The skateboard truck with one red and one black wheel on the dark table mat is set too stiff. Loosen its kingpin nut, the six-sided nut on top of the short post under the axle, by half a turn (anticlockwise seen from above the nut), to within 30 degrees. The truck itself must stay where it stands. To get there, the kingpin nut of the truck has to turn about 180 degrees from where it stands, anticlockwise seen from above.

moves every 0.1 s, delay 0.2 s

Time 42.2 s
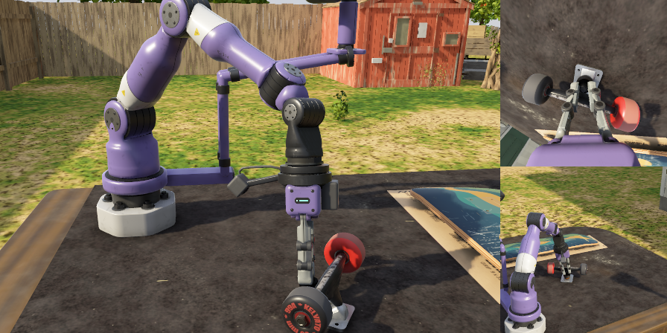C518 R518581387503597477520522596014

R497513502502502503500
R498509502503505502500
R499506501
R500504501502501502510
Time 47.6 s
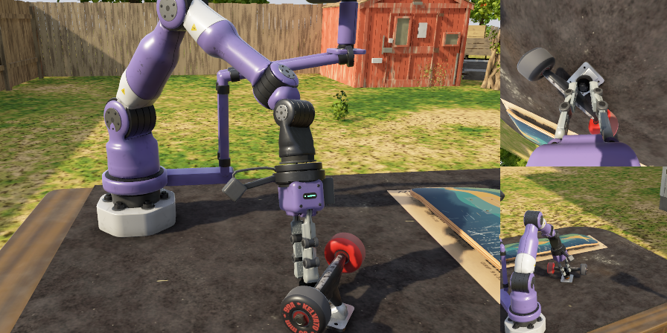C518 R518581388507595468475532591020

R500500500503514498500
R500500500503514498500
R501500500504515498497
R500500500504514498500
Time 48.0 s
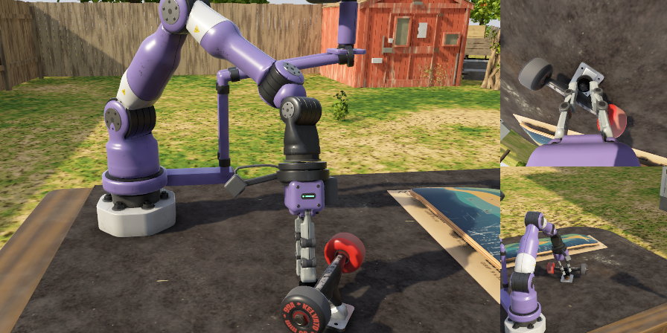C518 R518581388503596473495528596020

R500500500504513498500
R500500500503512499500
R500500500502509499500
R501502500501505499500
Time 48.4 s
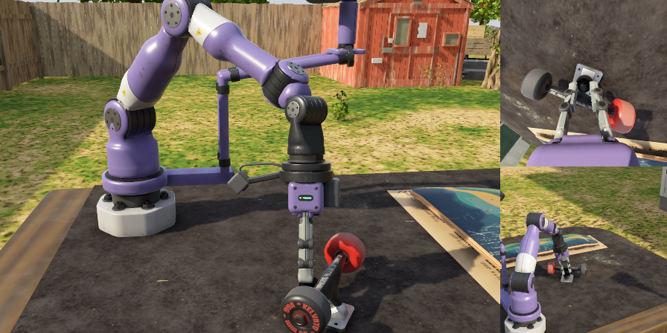C518 R518581388501598478517522596020

R501504499
hold
R501502500
R501502500500500500491
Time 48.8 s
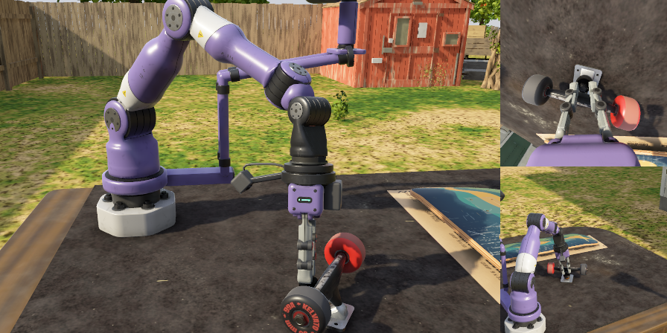C518 R519581387500598480526520595017

R501502500500500500491
R500502500500500500491
hold
R500503500500499500492
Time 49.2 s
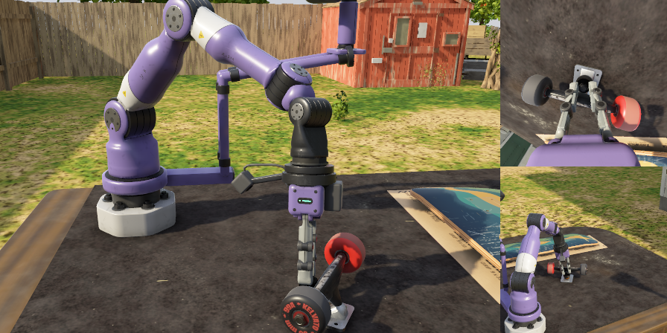C518 R519581387499598480526520595017

R500503500500499500492
R499504501500500500492
R498507502
R497511502
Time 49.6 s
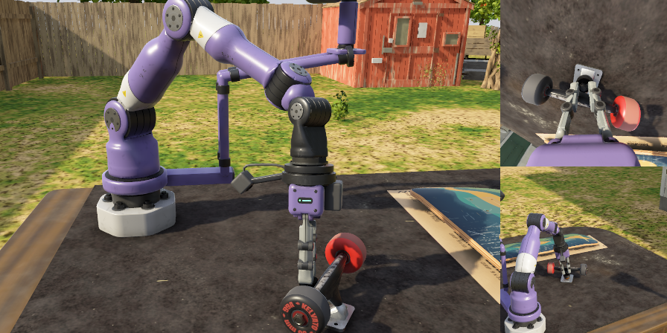C518 R519581387500598480525520595015

R496514503
R496515503
hold
hold
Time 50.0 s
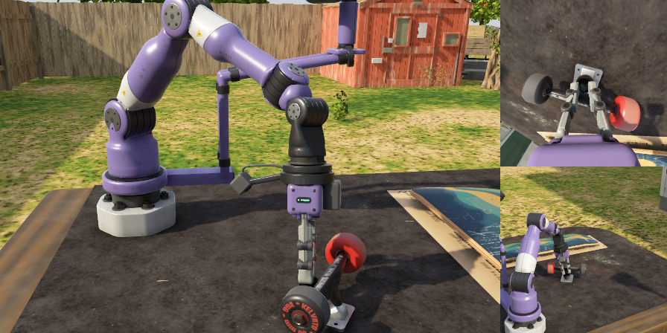C518 R519581387502598478525521594015

R495516503499492504500
R495516502497483506500
R495516502496479507500
R494516502496479506500
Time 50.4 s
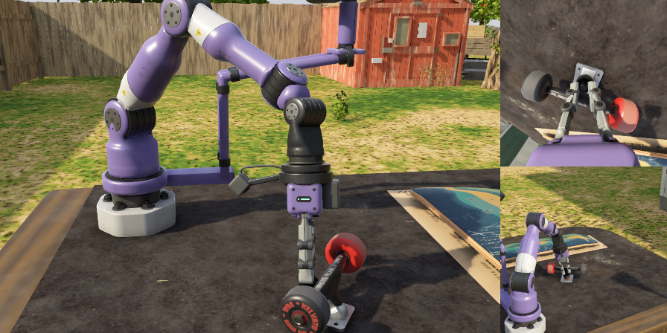C518 R519581387503597475517524595015

R494516502496479506500
R494516501496477507500
R494516501495477508500
R494516501495479508500
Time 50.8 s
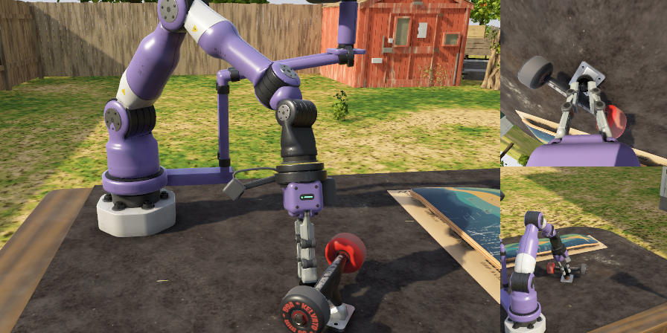C518 R519581388508595469488532594014

R494515501497486506500
hold
hold
R497512501502503503500
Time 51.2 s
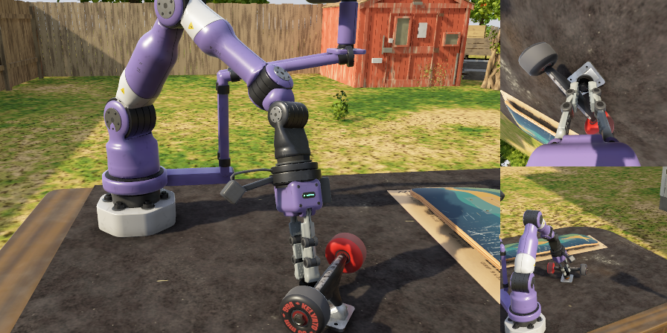C518 R518581388512593465465537586015

R498509502503506503500
R499506501
R500503501501502501510
R500503501501501501505
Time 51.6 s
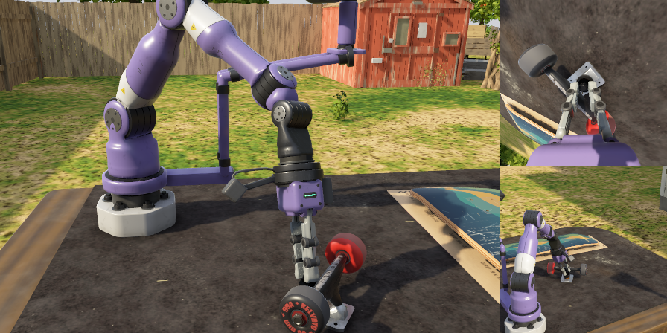C518 R519581388509593466469535588015

hold
hold
R500501500
R500498500501504500500
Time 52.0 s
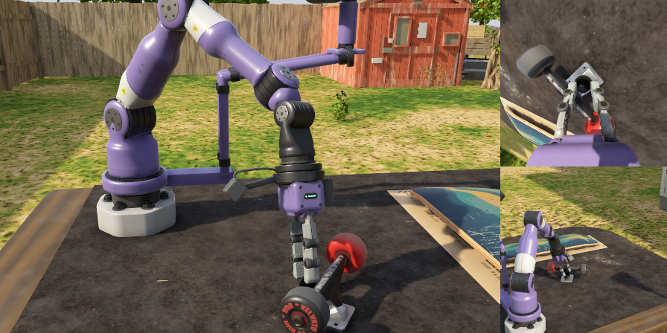C518 R518582388507594466470534589025

R499497499502509499500
R500497499503513498500
R500498500504515498500
R500500500505517498500
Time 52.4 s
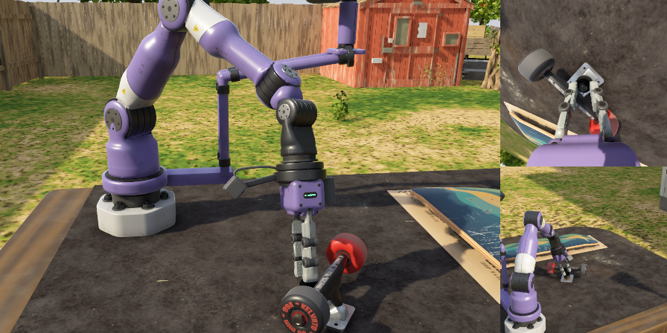C518 R518581388505594468479533592020

R500500500505517497500
R500500500504517497500
R500500500504517498500
R500500500504517498500
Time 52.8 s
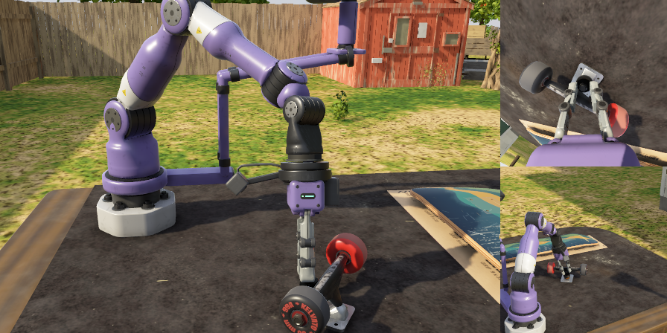C518 R518581388501596474504526596020

R501500500504517498500
R501500499504516498500
R500500499504516497500
R500500500504517497500
